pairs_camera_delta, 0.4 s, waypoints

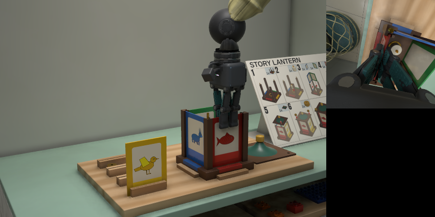R 159 30 1055, 3 97 22, -47 -19 86, 2. Camera 430, -3 -97 -22

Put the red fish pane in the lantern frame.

position x=+0 y=+0 z=+0 grip=+16
